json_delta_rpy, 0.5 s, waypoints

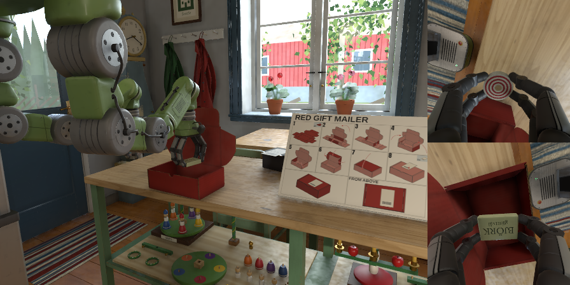R 564 -87 110, 0 0 -100, -96 28 0, 65, tips 18 -42 146, 18 39 146, -18 41 146, -18 -41 147. L 555 175 109, 1 0 -100, 95 33 1, 34, tips 19 24 147, 18 -26 146, -18 -28 147, -18 27 147. Base. Camera -316 -735 403, 83 51 -21, 52 -86 -3

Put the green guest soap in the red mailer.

{"right": {"position": {"x": 5.8, "y": 67.8, "z": 0.0}, "rotation": {"roll": 0.4, "pitch": 0.0, "yaw": 13.0}, "grip": 0.40, "thumb": {"thumb_x": 0.0, "thumb_y": 9.5, "thumb_z": -0.9}, "index": {"index_x": 0.0, "index_y": -14.5, "index_z": -1.8}, "middle": {"middle_x": 0.0, "middle_y": -13.5, "middle_z": -1.7}, "ring": {"ring_x": 0.0, "ring_y": 14.4, "ring_z": -1.7}}, "left": {"rotation": {"roll": 0.0, "pitch": -0.3, "yaw": -0.1}, "grip": 0.16, "thumb": {"thumb_x": -0.4, "thumb_y": -9.1, "thumb_z": -3.0}, "index": {"index_x": 0.0, "index_y": 12.1, "index_z": -3.5}, "middle": {"middle_x": 0.0, "middle_y": 15.3, "middle_z": -3.7}, "ring": {"ring_x": 0.0, "ring_y": -14.8, "ring_z": -3.7}}}
